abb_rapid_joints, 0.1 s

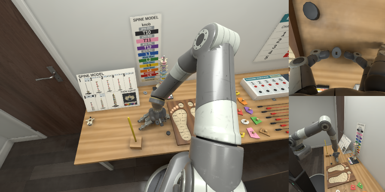R joints 77 62 29 116 -84 29 -32, 348 -334 4, 2 1 -100, 79 62 2, 40, tips 0 -33 158, 30 125 157, 0 30 160, -30 123 158. Torso joints 853. Base. Camera 156 71 858, 35 -53 -77, -88 -47 -8
MoveAbsJ [76.6,61.8,28.7,115.6,-84.3,28.6,-31.6], vmax, fine, tool0;
g_MoveTo 40.1;
Set_thumb [0.0,-33.0,157.6];
Set_index [30.3,124.7,156.9];
Set_middle [0.0,30.4,159.8];
Set_ring [-30.3,123.2,158.4];
Set_torso [853.3];
Set_base [0.0,0.0,0.0];

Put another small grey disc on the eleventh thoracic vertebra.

MoveAbsJ [76.6,61.8,28.7,115.7,-84.4,28.5,-31.5], vmax, fine, tool0;
g_MoveTo 35.7;
Set_thumb [0.0,-29.0,157.6];
Set_index [30.3,125.1,156.8];
Set_middle [0.0,27.5,159.8];
Set_ring [-30.3,125.3,156.9];
Set_base [-0.2,0.0,0.0];
